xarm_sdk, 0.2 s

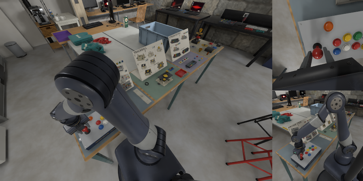R 342 283 104, -1 -1 -100, 31 -95 1, 40. Camera 7 115 711, 55 -33 -76, -51 -86 0
arm.set_servo_cartesian([341.5, 283.1, 103.8, 179.4, 0.6, 18.3])
arm.set_gripper_position(309)

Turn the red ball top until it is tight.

arm.set_servo_cartesian([342.2, 282.8, 104.1, 179.7, 0.3, 25.3])
